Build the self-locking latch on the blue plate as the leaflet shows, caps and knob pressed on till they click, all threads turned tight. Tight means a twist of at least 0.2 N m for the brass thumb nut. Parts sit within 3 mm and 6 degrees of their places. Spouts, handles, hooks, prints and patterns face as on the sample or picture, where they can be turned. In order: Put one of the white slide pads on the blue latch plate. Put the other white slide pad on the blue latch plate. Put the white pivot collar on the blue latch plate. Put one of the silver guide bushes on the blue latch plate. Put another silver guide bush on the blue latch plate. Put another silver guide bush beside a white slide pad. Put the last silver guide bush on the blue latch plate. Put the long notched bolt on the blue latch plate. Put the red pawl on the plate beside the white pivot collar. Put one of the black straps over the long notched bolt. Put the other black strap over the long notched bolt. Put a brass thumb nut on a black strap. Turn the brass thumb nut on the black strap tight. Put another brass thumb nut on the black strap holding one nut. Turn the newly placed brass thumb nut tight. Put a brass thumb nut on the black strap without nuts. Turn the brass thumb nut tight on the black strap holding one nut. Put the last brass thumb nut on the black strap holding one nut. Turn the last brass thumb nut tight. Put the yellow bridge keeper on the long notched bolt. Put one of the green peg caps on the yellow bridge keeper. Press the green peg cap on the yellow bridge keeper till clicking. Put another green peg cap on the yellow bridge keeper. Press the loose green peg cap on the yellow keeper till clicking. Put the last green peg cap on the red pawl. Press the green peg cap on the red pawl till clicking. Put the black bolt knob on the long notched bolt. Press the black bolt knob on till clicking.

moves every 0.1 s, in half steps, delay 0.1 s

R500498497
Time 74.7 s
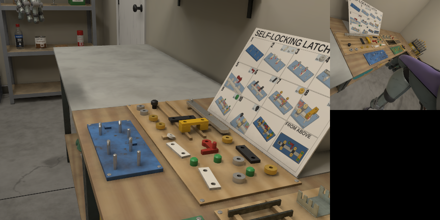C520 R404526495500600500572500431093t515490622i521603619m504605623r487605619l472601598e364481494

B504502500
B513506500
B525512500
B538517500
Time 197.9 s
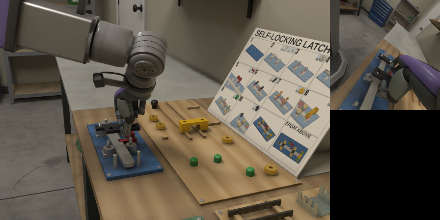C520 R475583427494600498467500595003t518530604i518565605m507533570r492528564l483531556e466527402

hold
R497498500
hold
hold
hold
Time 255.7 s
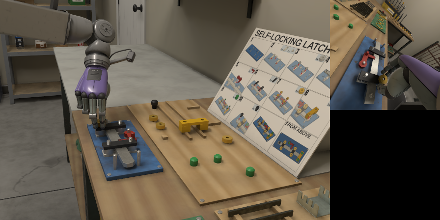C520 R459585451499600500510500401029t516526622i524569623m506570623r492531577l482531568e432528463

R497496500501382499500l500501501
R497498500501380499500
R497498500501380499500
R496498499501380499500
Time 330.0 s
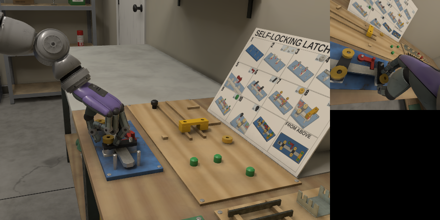C520 R467585425498600499600502498030t515525622i524570623m506570623r492531578l482532571e417526415

R500496497503406500500
R500496497503402500500
R501496499503392500500
R501496499503384500500
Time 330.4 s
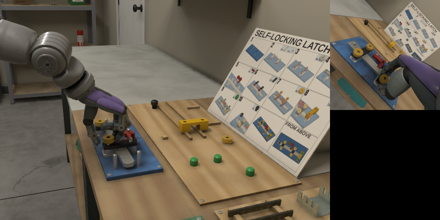C520 R467584424499600498576501565030t515525622i524570623m506570623r492531578l482532571e427527400

R501496499504382501500
R499498499504382501500
R500498500503382503500
R501496499501382501500
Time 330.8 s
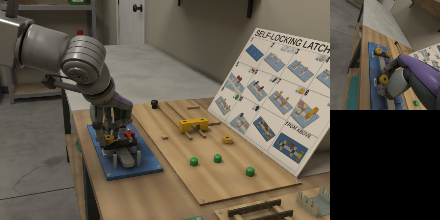C520 R467584425501600499508501600030t515525622i524570623m506570623r492531578l482532571e447528395

R501496499500382503500
R500496497500382503500
R499498499500382503500
R499498499500388503500
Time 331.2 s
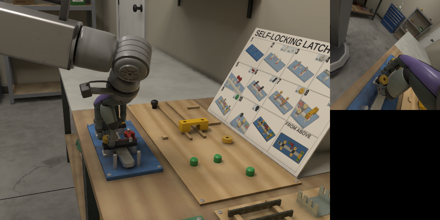C520 R467584424501600499442501582030t515525622i524570623m506570623r492531578l482532571e461528401

R500498500500398503500
R500496500500418503500t500503500i500497500m500497500
R500496500499444501500t500505500i500495500m500495500
R500496500499466501500m500495500
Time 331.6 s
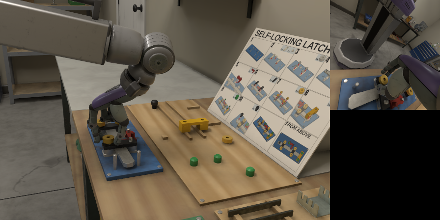C520 R468584424500600500404500527029t515525622i524570623m506570623r492531578l482532571e471529415

Rt500499500i500495500m500495500
Rt500499500i500495500m500495500
Rt500504499i500499500m500499500r500500499l500500499
Rt500508498i499499499m500498498r500499496l501499497
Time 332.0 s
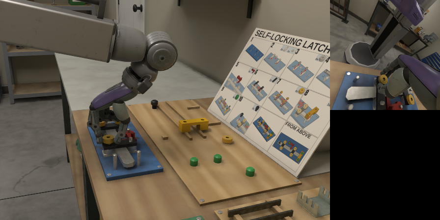C520 R468584424500600500401500512022t516526622i524563623m507564623r492531578l482532571e472528419

Ri499499499l502499496
R499498499500510500500t500508498i499498499m500497498r500499496
R497498500500522500500i500497499r500499496l502499496
R496498499500546500500r500499496l501499496
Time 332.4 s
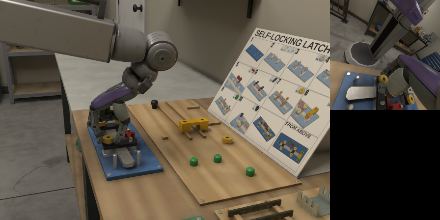C520 R468584424500600500401500514021t516529622i523564622m507564622r492531575l483531567e472529419

R497498500501568499500m499496499r500499496
R496498499501592499500t501508498r500499496l501500496
R497498500500608500500t502510498m499495499r500499496
R497498500500616500500t502511497i499497500r500499496l501500497
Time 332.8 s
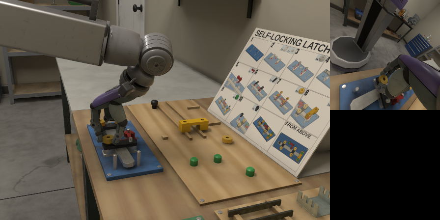C520 R468584424500600500415500553020t514529622i524563622m506564622r492529571l483530563e469528409

R497498500501618499500m500495498r500499496l501500497
R497498500501620499500t502512496i499495499m500494498r500499496
R497500500501620499500
R497500500501618499500m500493498r499500497l500501499
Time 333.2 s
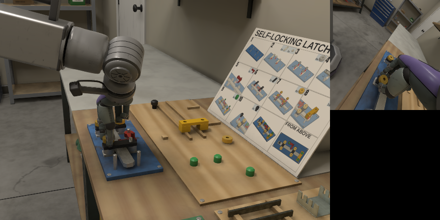C520 R468584424499600499478500597019t514529622i523563623m506564622r492528567l483530559e453528396

R497498500500618497500
R499498499499618499500
R499498499499618499500
R499500499500612497500r500501498
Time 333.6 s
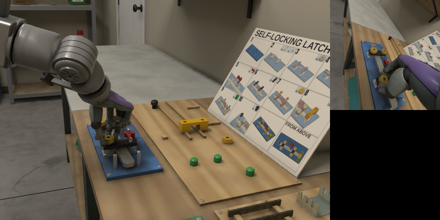C520 R468584425498600500561501579019t514529622i524563622m506564623r492528565l483531557e428527399

R496500499498604496500
R496500499497596497500
R497500500499594499500
R497500500499596499500
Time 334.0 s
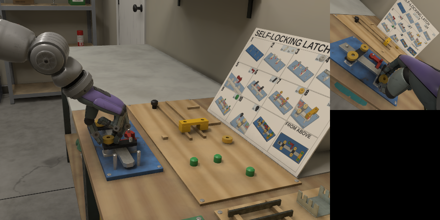C520 R468584425499600501595501530019t515530621i524564623m506565623r492529564l483531557e419526407

R499500499499602499500
R499498499497612500500
R499498499497618500500
R499498499497620500500
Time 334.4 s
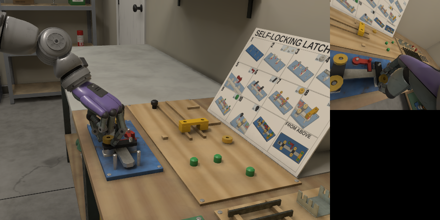C520 R468584425499600502593501463019t515531621i524564623m506565623r492529564l483531557e418527422

R500500497497620500500
R500500497497618500500
R499498499497618503500
R499498499499618501500
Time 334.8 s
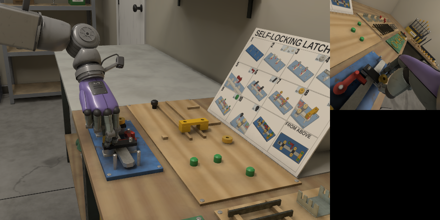C520 R468584425501600501529501404019t516530621i524563623m506564623r492529564l483531557e436528440

R499500499500618503500
R499498499500616503500
R499498499500606503500
R499498499499592501500t500509498i499495499m500495498
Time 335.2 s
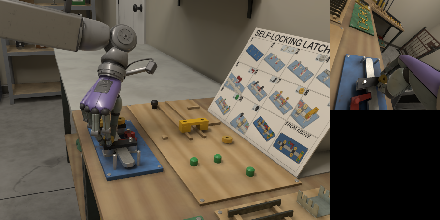C520 R468584424501600500453501412019t516530622i524563622m506564623r492529564l483531557e456528440

R499498499500568500500t500504499i500498500m500498499r500500499
R497498497500544500500t501500500i500501500m500501500r500500501
R497498497501522501500t501500500r499500500
R499500499t501500500i500502500m500501500r500500499
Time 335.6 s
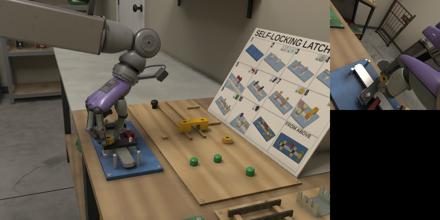C520 R468584424500600499421500439021t516528622i524564623m506565623r492529565l483531557e464529436

Rt500500499m500501500r500500499
Rt500498499i500503500m500503500
R499498499t500497499i500502500
hold
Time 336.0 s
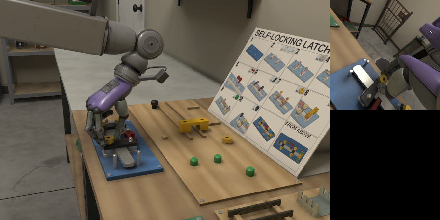C520 R468585424500600500420500440024t516527622i524565623m506566623r492529564l483531557e464529436

R499498499500496500500t500499500i500501500m500502500r500500503l500500502
R499498499500486500500t499500501i500502500m500502500l500500508
R499498499500466500500r499501509l500500506
R499498499500442500500i500502500l500501509
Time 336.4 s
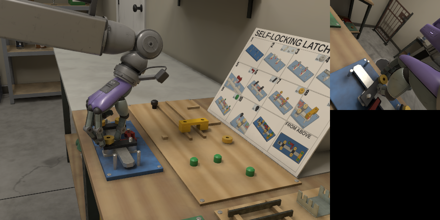C520 R468585424500600500422500437028t516525621i524567623m506569623r492529567l483531559e464529436

R500500500500418497500l500501505
R499498501500400497500r500501503l500502504
R497498500499388499500r500501503l500501502
R497498500500382500500l500501502
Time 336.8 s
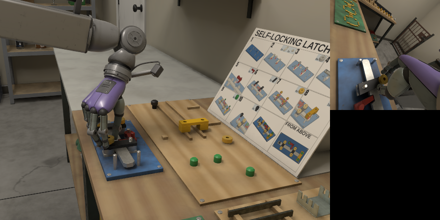C520 R468585424500600500461500408029t515525622i524569623m506570623r492530575l482532567e452528441

R499498499500380500500r500501502l500500502
R499496499501380499500l500500503
R499498499500382497500l500500502
R497498500500382497500
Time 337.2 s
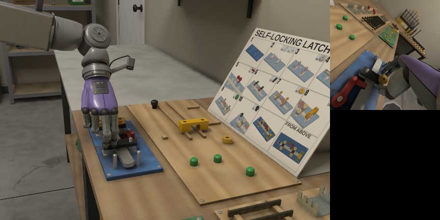C520 R468585424499600500538501407029t515525622i524569623m506570623r492531577l482532569e432528438

R497498500501382499500l500500501
R497498500501382499500
R497498497503386497500
R500496497503394497500
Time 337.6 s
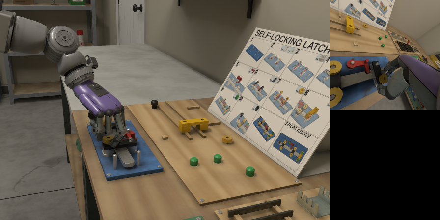C520 R467585425498600499596501472029t515525622i524569623m506570623r492531578l482532570e417527419

R500496497504402498500
R500496497503406500500
R500496497503406497500
R500496497504402498500
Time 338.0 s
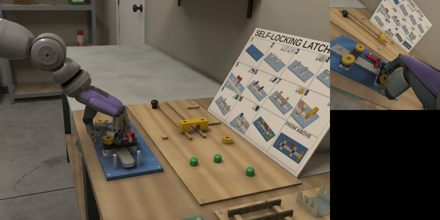C520 R467585425499600499596502529029t515525622i524569623m506570623r492531578l482532570e419527408

R501498499503394500500
R501496499503384500500
R501496499503380500500
R500496497504380501500
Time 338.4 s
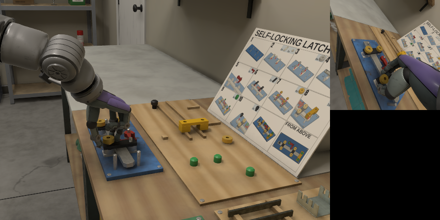C520 R467585425500600498555501584029t515525622i524569623m506570623r492531578l482532570e431527397

R501498499503382503500
R501496499501380501500
R501498499500380503500
R499496499500380503500
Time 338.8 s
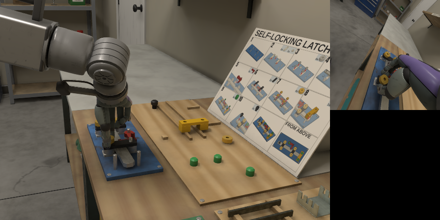C520 R468585424501600500469501595029t515525622i524569623m506570623r492531578l482532570e457528398

R499496499500382503500
R499496499500386503500
R500498500500400503500
R500498500499418501500t500504500i500499500m500497500
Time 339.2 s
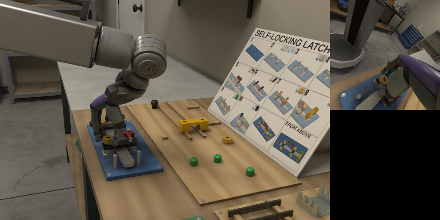C520 R467585424501600500411501546029t515525622i524569623m506570623r492531578l482532570e470529412

R500496500499444501500t500505500i500495500m500495500
R500496500499466501500t500505500i500492500m500495500
Rt499500500i500497500m500495500
Ri500496500m500496500
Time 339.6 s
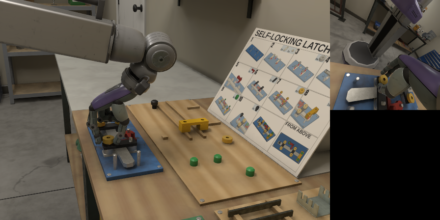C520 R468584424500600500401500514022t515528622i524565623m506566623r492531578l482532570e471529418

Rt500504499i499500500m500498499
Rt501510497i499497499m500497498r500499497l501500498
Rt501511497i499497499r500499496l502499496
R499498499500510500500t501511497i500496499m500496498r500499496
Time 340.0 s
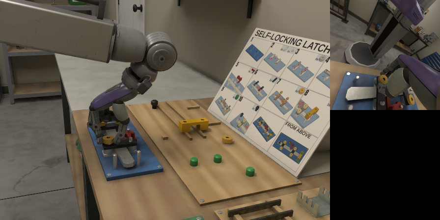C520 R468584424500600500401500513020t515528622i524563623m507564623r492531578l482532570e472529419

R499498499500522500500r500499496l502499496
R499498499500546500500m499495498r500499496l502499496
R497498500500568500500i499496499r500499496
R496498499501592499500m499494498r500499496l501499496
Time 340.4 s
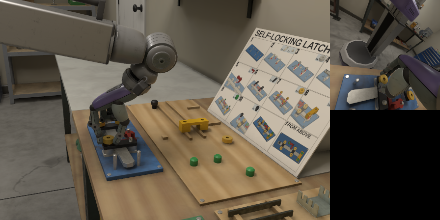C520 R468585424500600500405500533019t515530622i524563623m506565623r492530573l484530564e471529413

R496498499501606499500r500499496l501500497
R497498500501616499500t502512496i499495499r500499496l500500497
R497498500500618500500t502513496m500493498r500499496l500500498
R497498500500620500500r500499496l500500498
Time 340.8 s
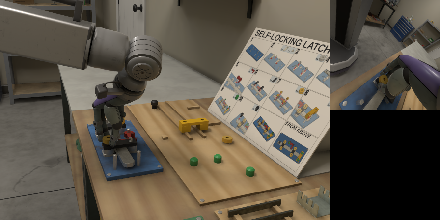C520 R468585424500600500441500581019t515530622i524563623m506564622r492529569l484530560e462528401

R497498500501620499500r500500496l500501498
R497498500500618497500
R499498499500618497500
R499500499500618497500r499501497
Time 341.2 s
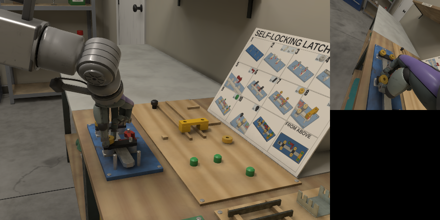C520 R468585425499600500517500599018t515530622i524562623m506564623r492528565l483531557e443528395

R499500499500616497500
R497498500499610499500
R497498500497602497500
R497500500497596497500
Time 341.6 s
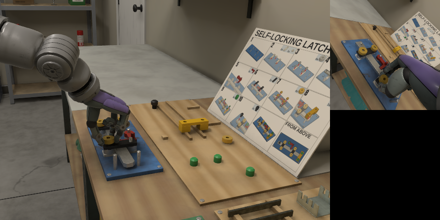C520 R468585425498600501581501558018t515530622i524563623m506565623r492529564l483531557e424527401

R497500500497594497500
R497500500499594499500
R499500499497602500500t502511497i499493499l501500500
R499498499497612500500
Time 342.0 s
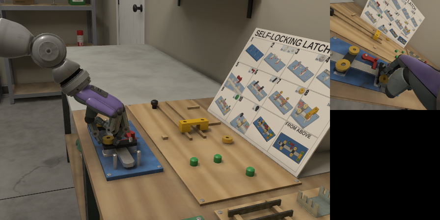C520 R468585425499600502600501491018t515531622i524564623m506565623r492529564l483531557e417527417

R500498497496618499500
R500498497496620499500
R500500497497618500500
R499500499499620501500
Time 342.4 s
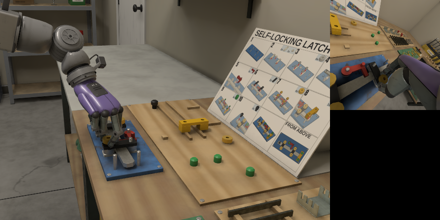C520 R468585425500600501572501430018t516530622i524563623m506565623r492529564l483531556e423527430

R499498499499618501500
R499498499497618503500
R499500499499618501500
R499500499500618503500
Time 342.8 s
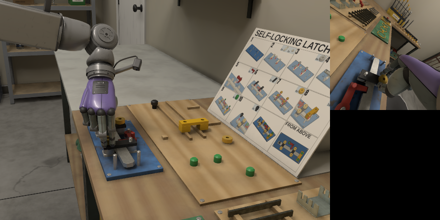C520 R468585424501600501500501400018t516530622i524563623m506564623r492529564l483531556e441528441

R499498499500606503500
R499498499500592503500t500510497i499496499m500495498r500500499l500500501
R499498499500568500500t500504499i500499500m500498499l500500501
R499498499500544500500t500499500i500501500m500501500r499500500l501500500
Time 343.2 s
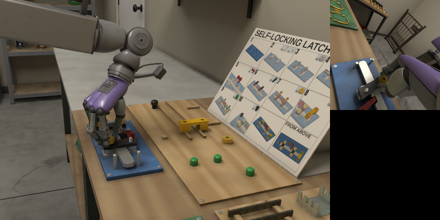C520 R468585424500600500434500425018t516530622i524562623m506564623r492529564l483531556e460529439

R499498499500522500500r499500500l501500500
Rt501499500i500501500m500501500r500501500
Ri500501500m500501500r500500499
Rt501498500i500503500m500503500
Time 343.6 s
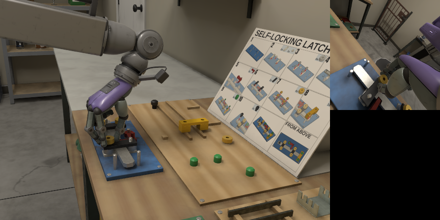C520 R468585424500600500420500440022t516528622i524564623m506566623r492529564l483531556e464529436

Rt500496500i499507500m500504500r500500503l500500502
Rt499497500i500506500r500501505l500501505
R499500499500496500500i500503500r500501506l500501510
R499500499500486500500l500500506
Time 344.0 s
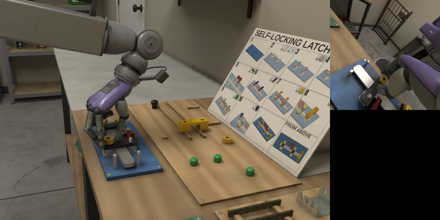C520 R468585424500600500420500439030t516525622i524570623m506570623r492530569l482531561e464529436

R499498499500470500500t499500500r500500506l500501509
R497498500500446500500r499500505
R499500499500422500500r499500505
R497500500500400500500r499501503
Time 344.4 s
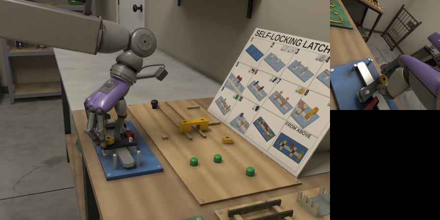C520 R468585424500600500444500417030t515525622i524570623m506570623r491530576l482532568e457529440

R499498499500388500500t499501500r500501502l500501502
R497498500500382500500
R499498499501382499500
R499498501500380497500
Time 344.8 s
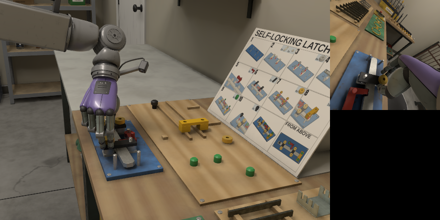C520 R468585424499600500517501401029t515526622i524570623m506570623r491531578l482533570e438528440

R497498500500380497500
R497498500500380497500t500499500
R499496499501380499500
R497498500501382499500
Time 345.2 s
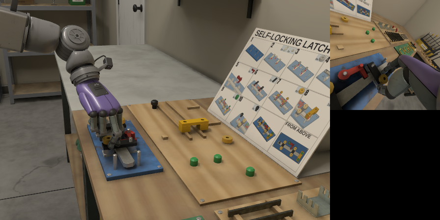C520 R468585425499600500582501443029t515525622i524570623m506570623r491531578l482533570e421527428

R497498497501384499500
R497498497504394498500
R500498497504402498500
R500498497503406500500i500499499
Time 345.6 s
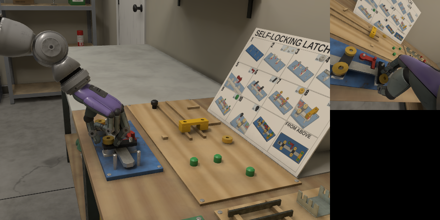C520 R467585424499600499600501504030t514525622i524570623m506570623r491531578l482533570e417527415

R500498500501404499500
R499498504503400500500i499499499
R497498509503394500500
R493496513504384501500m504504501
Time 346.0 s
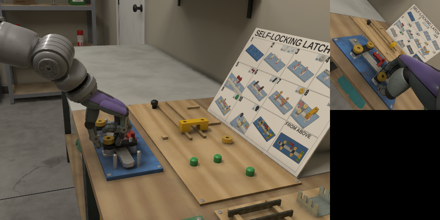C520 R468585424499600498571501570029t515525622i523570623m505567622r491531578l482533570e427527399

R497496503503382500500m502504501
R499498499504380501500
R500498497503382503500m500501500
R500498497502382504500i501500501
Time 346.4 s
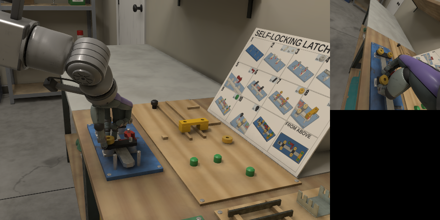C520 R467585425501600499510500600030t515525622i523570622m507571623r491531578l482533570e441528395

R500496497500382503500m499499500
R500498497500380503500
R499496499500380503500
R501496499499386501500
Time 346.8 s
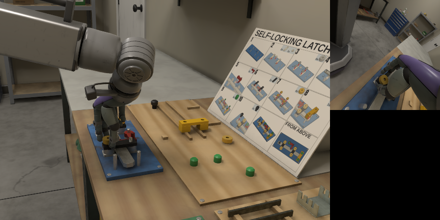C520 R467585424501600500436500577030t515525622i524570623m506570623r491531578l482533570e461529401

R500496500499398501500
R500498500497416503500t500504500i500494500m500497500
R499498499497440503500t500506500i500492499m500494500
R499498499499464501500
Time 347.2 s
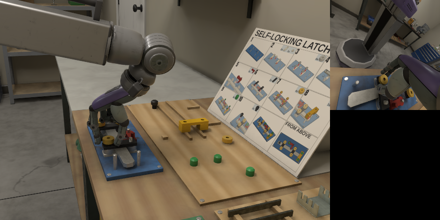C520 R468585424500600500403500524026t515526622i524567623m506569623r491531578l482533570e471529415

Rt500506500m500494500
Rt500504499i499500500m500499499
Rt500508497i499498500m500497498r500499497l501499499
Rt501513495i499495499m500495497r500499496l501499496
